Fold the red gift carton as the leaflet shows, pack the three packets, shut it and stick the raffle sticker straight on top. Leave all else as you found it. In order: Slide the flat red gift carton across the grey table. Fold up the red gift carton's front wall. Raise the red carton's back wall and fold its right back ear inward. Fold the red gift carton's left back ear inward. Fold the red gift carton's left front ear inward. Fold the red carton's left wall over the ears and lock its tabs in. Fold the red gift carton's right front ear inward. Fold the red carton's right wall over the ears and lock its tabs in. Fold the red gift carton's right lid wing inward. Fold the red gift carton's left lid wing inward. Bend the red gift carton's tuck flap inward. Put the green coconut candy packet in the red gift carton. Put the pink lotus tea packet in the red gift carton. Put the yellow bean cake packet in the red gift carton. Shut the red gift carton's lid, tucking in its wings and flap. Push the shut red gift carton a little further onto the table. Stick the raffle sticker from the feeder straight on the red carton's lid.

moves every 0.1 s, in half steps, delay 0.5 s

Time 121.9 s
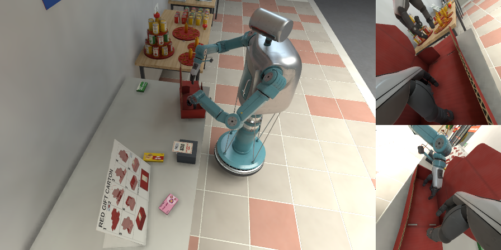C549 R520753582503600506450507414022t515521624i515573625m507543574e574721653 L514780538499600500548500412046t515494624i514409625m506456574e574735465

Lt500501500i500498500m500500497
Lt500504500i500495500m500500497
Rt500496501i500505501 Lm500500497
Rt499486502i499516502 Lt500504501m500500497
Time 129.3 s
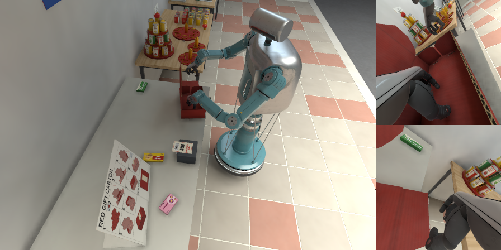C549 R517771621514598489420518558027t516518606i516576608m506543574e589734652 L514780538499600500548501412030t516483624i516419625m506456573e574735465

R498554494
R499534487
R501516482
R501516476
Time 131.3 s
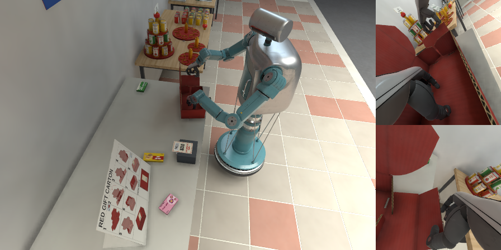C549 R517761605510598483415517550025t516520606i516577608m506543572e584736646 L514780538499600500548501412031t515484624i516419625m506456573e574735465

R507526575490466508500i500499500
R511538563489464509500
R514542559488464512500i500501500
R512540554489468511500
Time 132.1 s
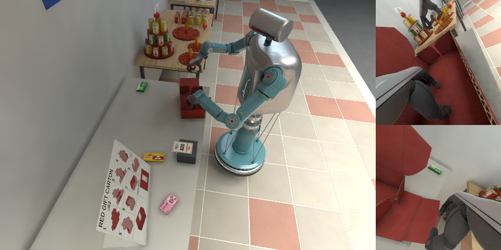C549 R520761618510596473402514512027t516518606i516576608m506543574e603727665 L514780538499600500548501412031t515483624i516418625m506456573e574735465

R497502499502500499500
hold
Rt500499501i500501502
Rt501495508i499507510
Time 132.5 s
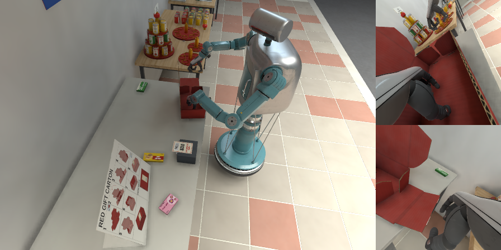C549 R522766626509594468400508497027t516518606i516576608m506543574e609723670 L514780538499600500548501412031t515483624i515418625m506456573e574735465

Rt501486515i498518516
Rt499477516i499523514
Rt499476509i501517507
Rt499485502
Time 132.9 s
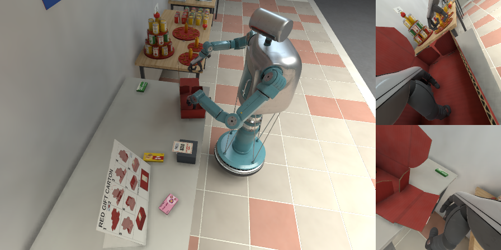C549 R522766626509595469400508497028t516517607i516577608m506543574e609723670 L514780538499600500548501412031t515483624i516418625m506456573e574735465

Rt499493499i501504499
Rt499497499
hold
hold
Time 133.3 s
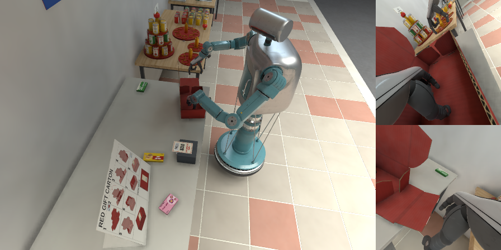C549 R522766626509595469400509497065t516492624i515602625m506543574e609723670 L514780538499600500548501412031t515483624i516418625m506456573e574735465

R497530499496496502500t500504501i500496501
R498556496491494504500t500505501i500497501 L508538492
R498566494489492505500t500506502
R496558491491494504500t500504501i500496501
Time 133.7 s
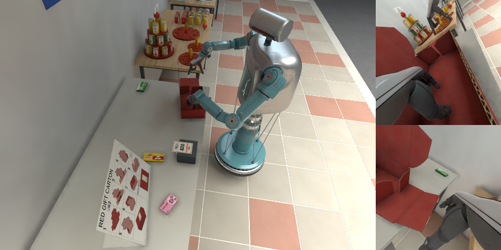C549 R522766626509595469400509497071t515488623i516605624m506543574e609723670 L514780538499600500548501412031t515483624i516418625m506456573e574735465

R495538487492496501500t500504501i500494501 L507538491
R494516481494498500500t500510501i500489502m500500498
R493498477496500500500t499502500i499497500m500500501
R493490477496500500500t499501499i499498499m500500501
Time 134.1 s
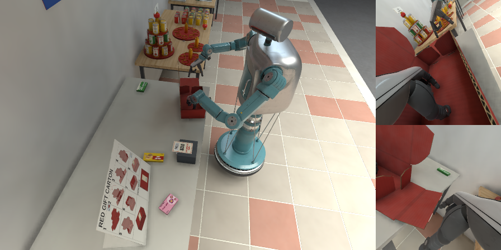C549 R522775625508593465400506493065t516493624i516602625m506543574e611726668 L514780538499600500548501412031t515484624i515419625m506456573e574735465

R492476480495500498500t500499499i500500499m500500501
R490466482493500499500t500501499i500498499
R491470473494498502500t500503500i500496500
R494488464498498505500t500504500i501495500
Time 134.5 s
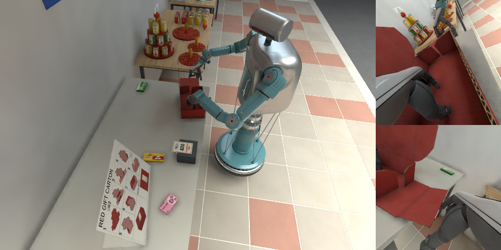C549 R522779621508591460401505491053t516500626i515593626m506543573e610729665 L514780538499600500547501412031t516484624i516419625m506456573e574735465

R495504452499496507500t500505500i501495500
R494516450497496508500i501495500
R496528448497492508500t500504500
R497526451498488510500t500504500
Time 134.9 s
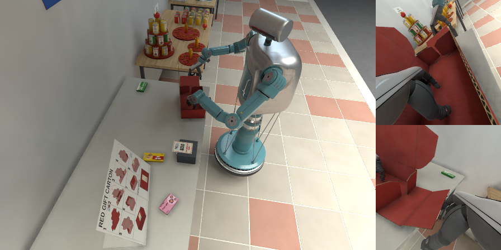C549 R520773617508590457401504490052t515500624i515591625m506543574e609729665 L514780538499600500547501412031t516484624i516419625m506456573e573735465

R498498460500480515500t500501500i500499500
R498466468502474521500t500505500i500493500m500500499
R498452468505468522500t500511500i501487500m500500497
R498454464510464518500t500514499i502486499
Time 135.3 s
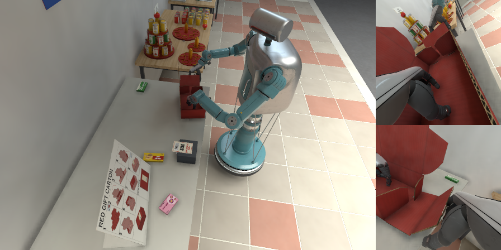C549 R520776607504589455401498487045t515505624i515586625m506543574e608734660 L514780538499600500548501412031t516484624i516419625m506456573e573735465

R496466469512464514500t500499500i502505500m500500501
R494476476514464512500i501511500
R493482479514464512500i501514500
R491484478513462510500i501510500
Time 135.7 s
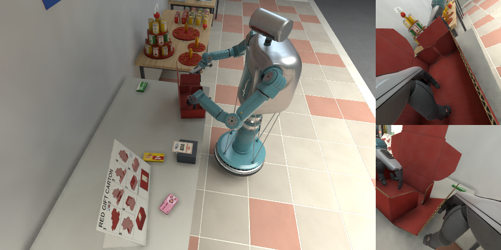C549 R519770599500590457407484468032t515513625i514577625m506544572e606733661 L514780538499600500547501412031t516484624i516419625m506456573e574735465

R491486478513462510500i500507500
R490486476510464509500i500505500
R490486476510464509500
R489488479510462509500i500502500
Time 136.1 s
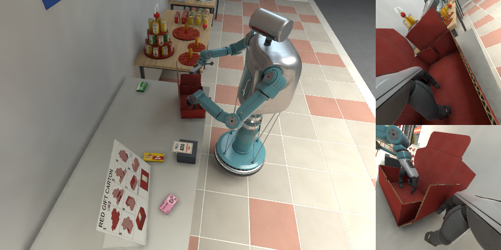C549 R519765595501594467420481443039t515510625i516584625m506543574e599730661 L514780538499600500548501412031t516484624i516419625m506456573e574735465

R489488479510462509500i500501500
R490486476510462509500i500499500
R489488474510464509500
R490492472511462506500
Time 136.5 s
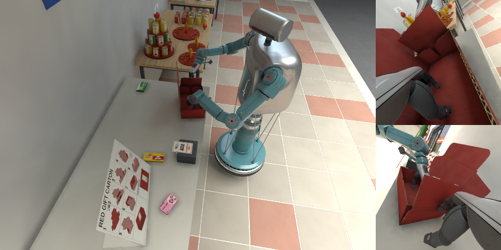C549 R518762591502596474437481425041t515509625i515588625m506544574e591728659 L514780538499600500548501412031t516484624i516419625m506456573e574735465

R490498470513462505500
R491502467515462505500
R492514466517464504500i501512501
R493526468516468502500i501515501
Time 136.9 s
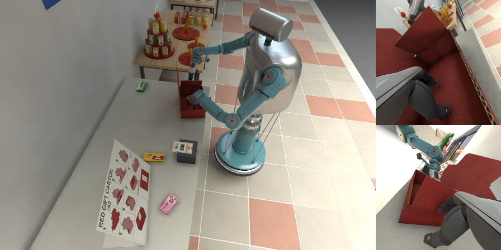C549 R516759587501598482460484410038t515509625i514581625m506544574e582727655 L514780538499600500547501412032t516484624i516419625m506456573e574735465

R494538474518476501500i501514500
R493542483518484501500t500502500i500502500
R495536489515492500500t500506500i500493500
R496526491513498499500t500515499i500482500m500500497
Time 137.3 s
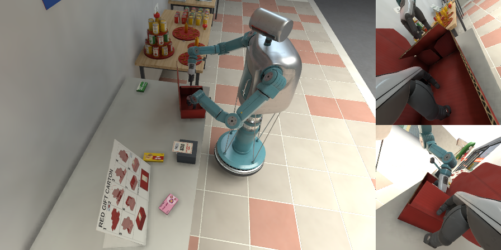C549 R514759582500600493489493401038t515509625i515582626m506544574e572724648 L514780538499600500548501412031t516484624i516419625m506456573e574735465

R497520493511502500500t501522497i501476498
R500514494509502501500t501512498i501486499m500500497
R498510494509502501500t501508499i501489499m500500497
R498508496508502499500t499491501i499502500m500500503
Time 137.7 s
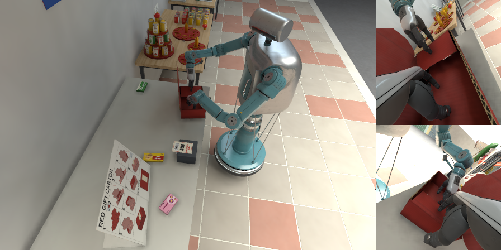C549 R513765578500600504500504400036t515513625i515585626m506544574e567724642 L514780538499600500548501412031t516484624i516419625m506456573e574735465

R498510496508500499500t499491502
R498510494508500499500t499495501i499500500
R495510493507502501500t500504500i501494500m500501500
R495510493507502501500t500508499i501492499m500500497
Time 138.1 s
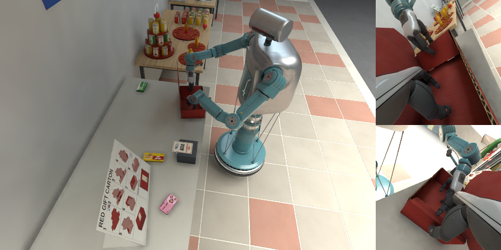C549 R513767577499600509499509400014t516528623i516571625m506544570e565724640 L514780538499600500547501412031t516484624i516418625m506456573e573735465

R495510498506502500500
R495510498t500506499i500495499m500500497
R495508498502500499500t500507499i500495500m500500497
Rt500508499i500495500m500500497
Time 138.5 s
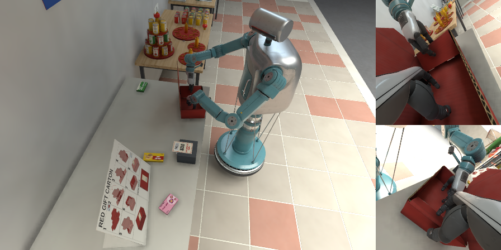C549 R513768575499599514499514401019t515524624i515571625m506544573e564724638 L514780538499600500547501412031t516483624i516418625m506456573e574735465

Rt501510498i501494499m500500497
Rt500507499i500497499m500500497
Rt500505499i500499500m500500497
Rt500503499i500501500m500501499
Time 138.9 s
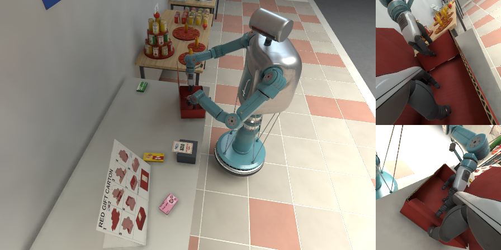C549 R513768575499599517499517401016t515524624i516567625m506544570e563724636 L514780538499600500547501412031t516484624i516419625m506456573e573735465

R497506499506502500500t501511498i501494499m500500501
R497510499518502501500t501516496i501489497
R497510499520502502500t501517496i501488497
R497508499513502501500t501517496i501488497
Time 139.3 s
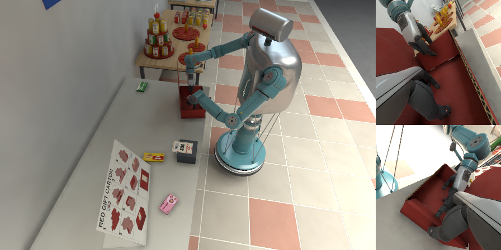C549 R513768575499599517500517401015t515525624i516567625m506544566e563724636 L514780538499600500547501412031t516484624i516419625m506456573e574735465

R497506499t501518496i501488497
R497506499t502518495i502488497
R498506501502500499500t502519494i502488496m500501499
R496506502t502521493i503486495
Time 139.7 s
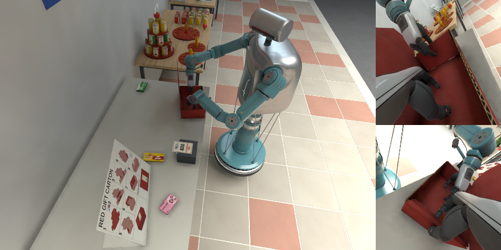C549 R513769576498597526499526403011t516527624i516564624m506544567e562723635 L514780538499600500547501412031t516484624i516419625m506456573e573735465

R497508503502502499500t502521493i502484494
R497508503502502499500t502522493i502483494m500500499
R497508503504502498500t502523492i502482493
Ri503481493
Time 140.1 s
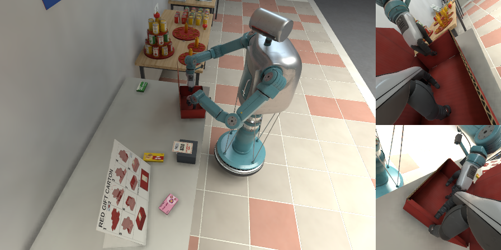C549 R513769576498596529499529404007t516530624i516561624m506544567e561722634 L514780538499600500548501412031t516484624i516419625m506456573e574735465

R495506504497502499500t503524491i504480492m500500499
R496504506488502498500t503525491i504479492
R497502508480502498500t503526490i504478491
R497500508475502497500t503527489i503476490m500500499
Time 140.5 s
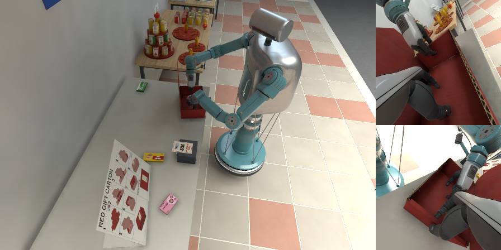C549 R513769576498595530499530405007t515531624i516561624m507544565e561722634 L514780538499600500548501412031t516483624i516418625m506456573e574735465

R497500508473502498500t502527489i502474489
R499498507471500497500t502526489i502473488
R496498506473500498500
R497500503478500498500
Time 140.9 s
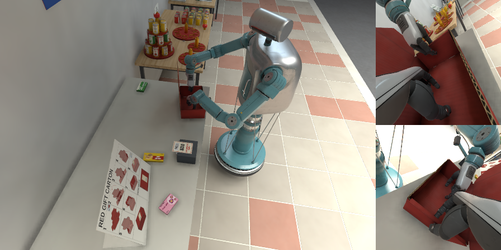C549 R512769577499597522499522403005t516533623i518562625m507544564e563723636 L514780538499600500547501412031t516484624i516419625m506456573e573735465

R496498502487500499500
R498498501493500499500
hold
hold
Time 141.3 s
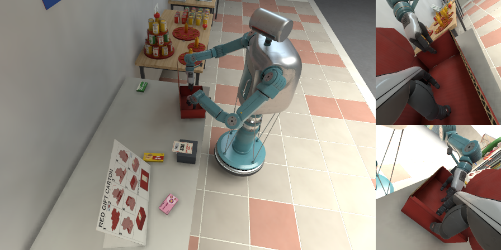C549 R512768578500600503499503400002t516536623i518562625m507544564e567725640 L514780538499600500547501412031t516484624i516419625m506456573e573735465

hold
Rt503524490i502477489m500501499
hold
R498500496502500499500t503521491i502479490
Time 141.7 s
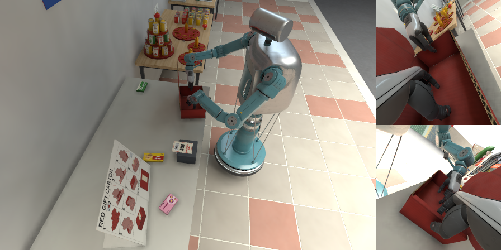C549 R512768578500600496498496400000t516537622i519559624m507544564e569726642 L514780538499600500547501412031t516484624i516419625m506456573e574735465

R496504495506500500500t503518493i502483492
R496510495512500502500t503515495i502486494
R498514494512500502500t503513496i502488495
R498520496t503512496i502490496
R497524499499500498500t503511497i501491497
R498526501495500498500i501493498
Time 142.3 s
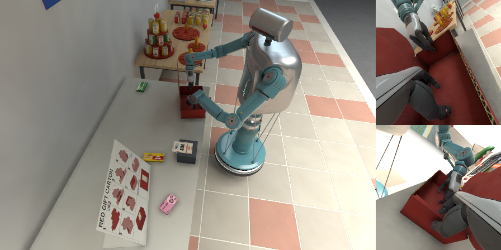C549 R513768578501600498499498400000t516538622i516556624m507545563e568726641 L514780538499600500547501412031t516484624i516419625m506456573e574735465

R500528500t503511497i501494498
R501530502t502511496
R501532502t500511497i501494498
R501534502
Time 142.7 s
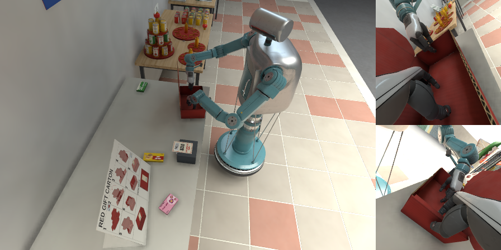C549 R513769578499600501499501400000t516536623i517555623m507545563e568726641 L514780538499600500548501412031t515484624i516419625m506456573e574735465

R501534502
hold
hold
hold
